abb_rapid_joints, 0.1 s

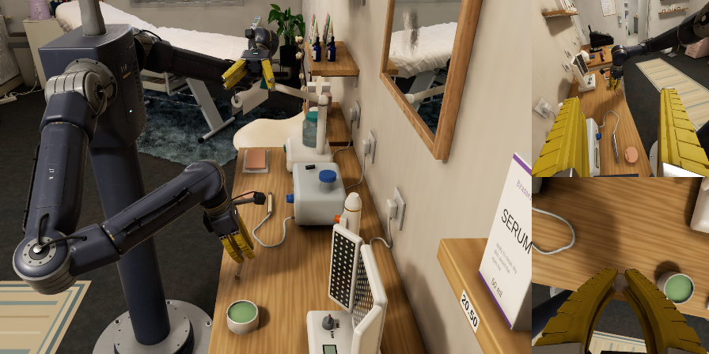R joints 8 64 -13 129 -155 103 0, 459 -423 86, 35 6 -94, 14 -99 -1, 9. L joints 59 33 -44 121 -89 68 -45, 449 -24 386, -17 -94 -29, -98 18 -2, 110. Camera 547 -1266 801, -3 86 -50, 100 3 -2
T_ROB_R: MoveAbsJ [8.4,64.2,-12.5,128.7,-155.2,103.2,-0.1], vmax, fine, tool0;
T_ROB_R: g_MoveTo 9.0;
T_ROB_L: MoveAbsJ [59.4,33.2,-44.0,121.3,-89.4,68.2,-44.8], vmax, fine, tool0;
T_ROB_L: g_MoveTo 110.1;

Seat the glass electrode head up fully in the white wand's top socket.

T_ROB_R: MoveAbsJ [9.4,64.6,-12.7,128.9,-154.7,104.0,-0.1], vmax, fine, tool0;
T_ROB_R: g_MoveTo 0.4;
